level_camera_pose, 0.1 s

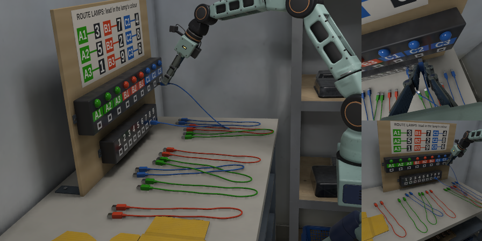R -76 352 1561, -56 81 16, 27 -1 96, 14. Base. Camera 570, -2 32 95, 100 7 0
R481588640444581516527499596014 B500500500

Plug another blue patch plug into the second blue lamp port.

R478588641444581516527499596000
